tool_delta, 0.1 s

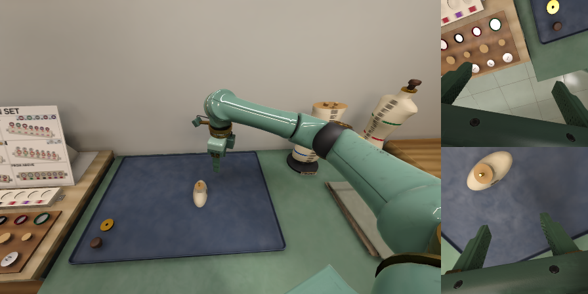R -2 417 396, -1 100 -2, 28 2 96, 68. L -533 263 178, 0 100 0, 88 0 -48, 110. Base. Camera 579, 0 67 75, 100 0 0

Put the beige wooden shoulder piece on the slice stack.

R546468535499501480500 L500500500 B500500500
